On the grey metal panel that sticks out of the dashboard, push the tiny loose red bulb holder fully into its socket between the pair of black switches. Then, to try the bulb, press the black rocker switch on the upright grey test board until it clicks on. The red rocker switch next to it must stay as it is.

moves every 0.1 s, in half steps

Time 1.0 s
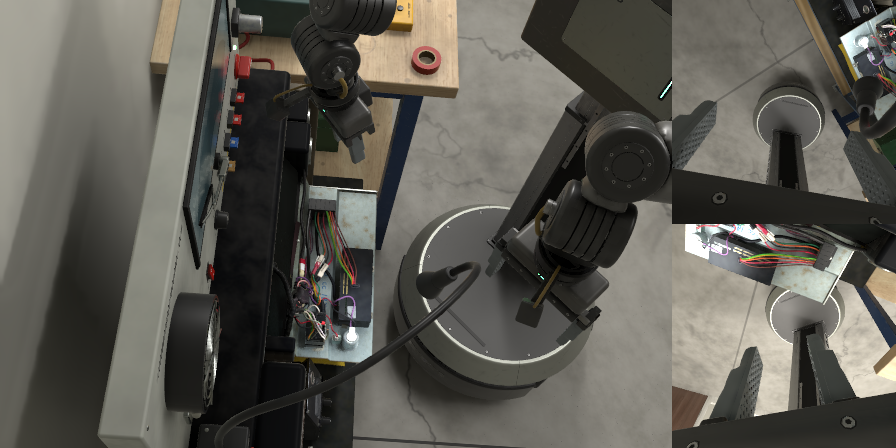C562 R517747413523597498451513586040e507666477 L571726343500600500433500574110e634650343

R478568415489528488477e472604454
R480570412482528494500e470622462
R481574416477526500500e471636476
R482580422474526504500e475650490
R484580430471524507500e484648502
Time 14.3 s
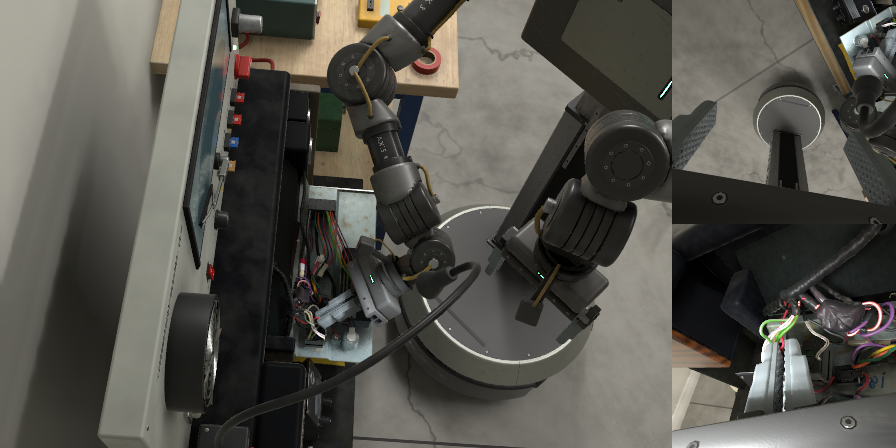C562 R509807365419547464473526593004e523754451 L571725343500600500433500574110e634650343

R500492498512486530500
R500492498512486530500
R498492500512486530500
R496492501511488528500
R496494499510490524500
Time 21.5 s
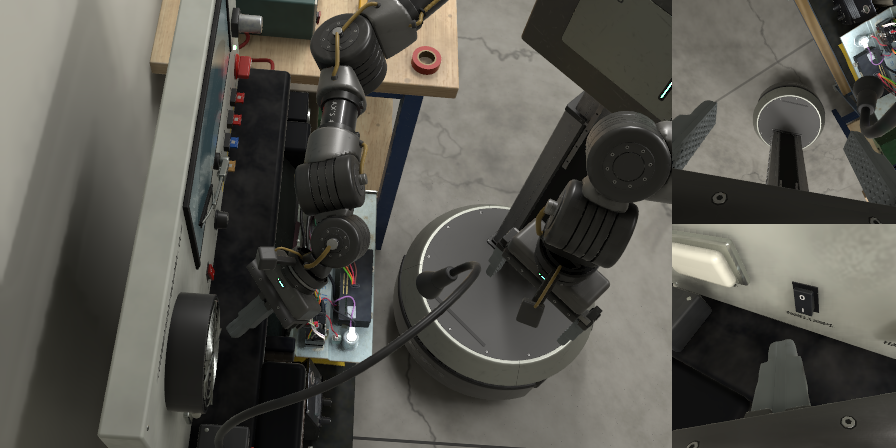C562 R476776348431558457447500585000e516735447 L571725343500600500433500574110e634651343

R471498501
R486500502
R496500499
hold
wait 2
R498500500
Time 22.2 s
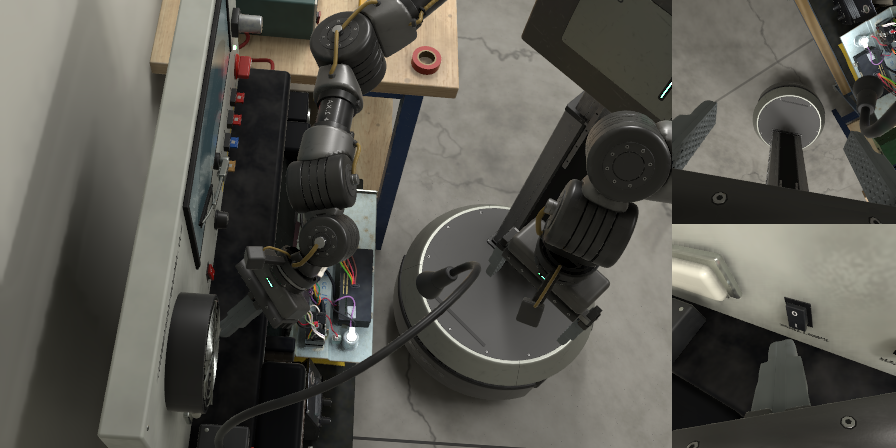C562 R472776348431558456447500585000e516734447 L571725343500600500433500574110e634651343

R494500501
R490500501
R488500501
R488500501
R488498501
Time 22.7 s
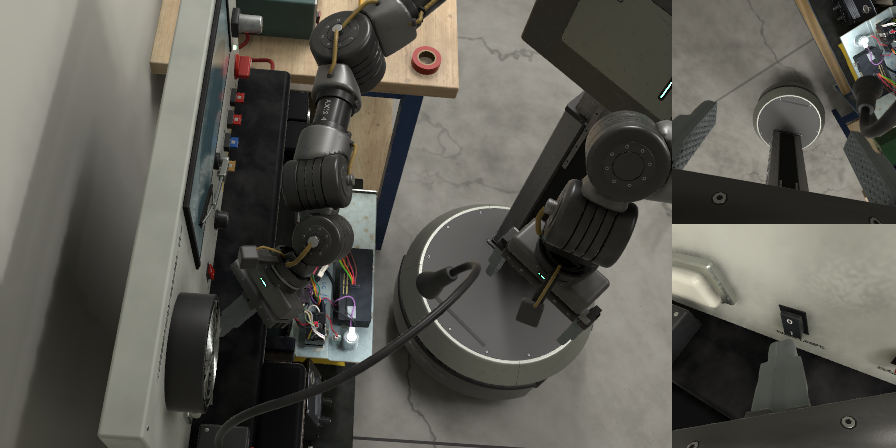C562 R469776349431558456447500585000e516734447 L571725343500600500433500574110e634651343

R488498501
R488498501
R486498502
hold
hold
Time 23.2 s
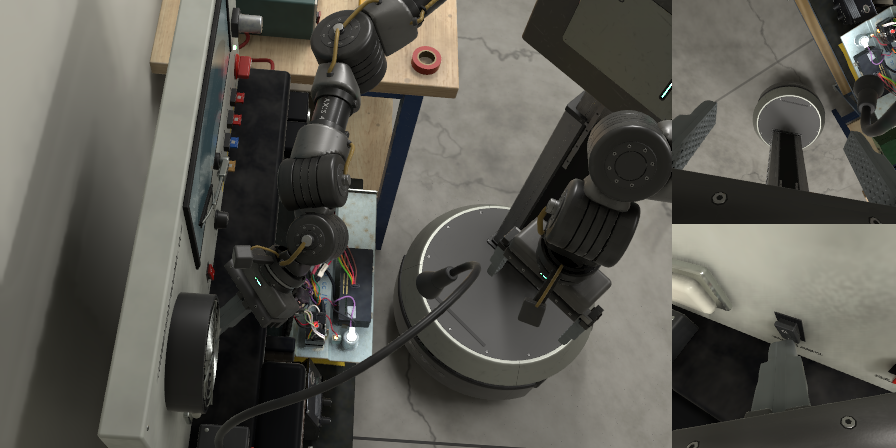C562 R468776349431558456446500584000e516733447 L572725343500600500433500574110e634651343

hold
R506498500
R523496500499500502510e499500502
R542492502e497502505
R553484507500500500526
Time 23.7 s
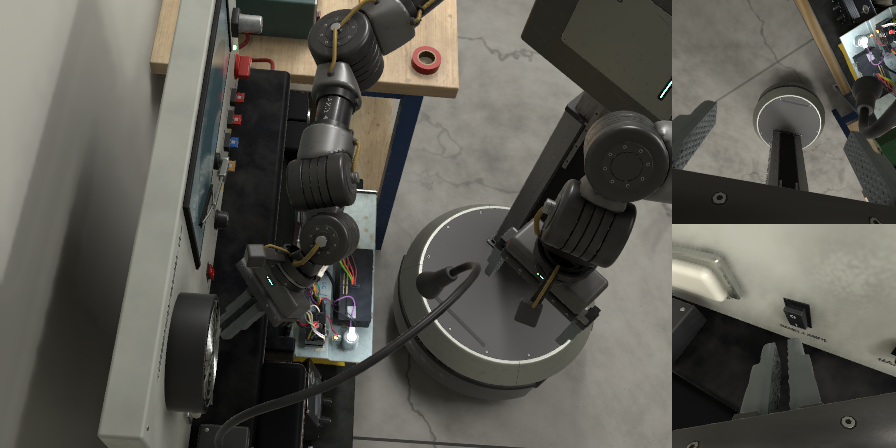C562 R473775349431557456446500584016e515733447 L571726343500600500433500574110e634650343

R559474512
R553468513500500500510
R540476511
R525484508
R512492505
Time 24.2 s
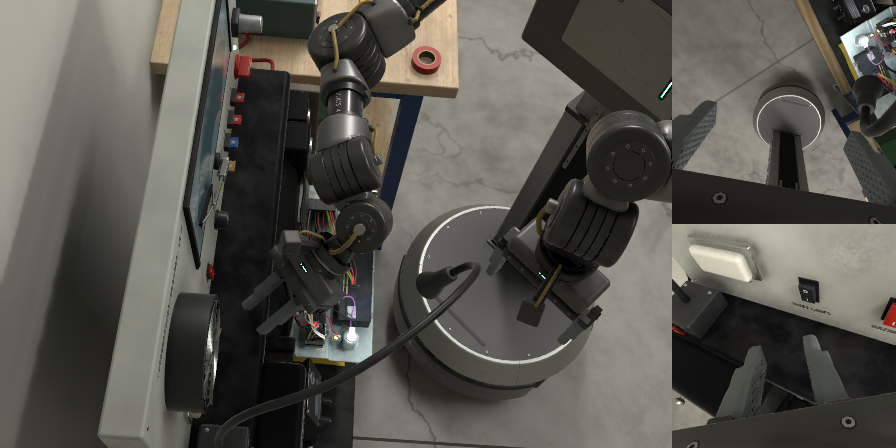C562 R484769351431557456446500584033e515737449 L572725343500600500433500574110e634651343

hold
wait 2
R502500500
hold
R500500500
hold
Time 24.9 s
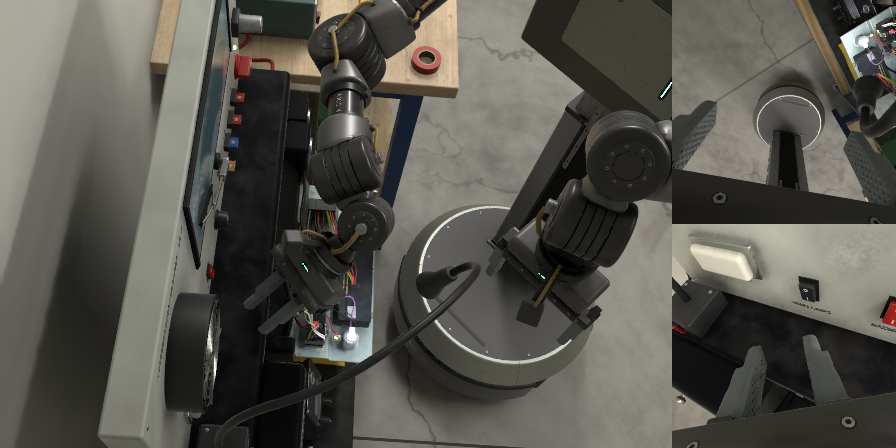C562 R484769352431557456446500584033e516737449 L571725343500600500433500574110e634651343

hold
hold
hold
hold
hold
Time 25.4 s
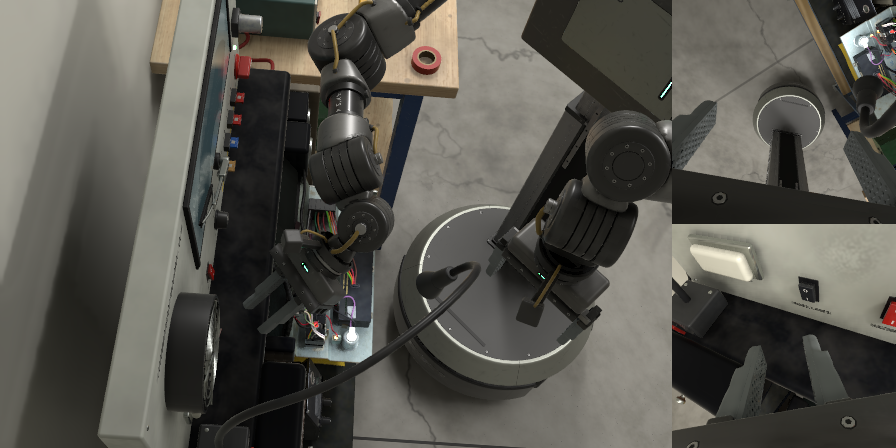C562 R484769352431557456446500584033e516737449 L571725343500600500433500574110e634651343

done
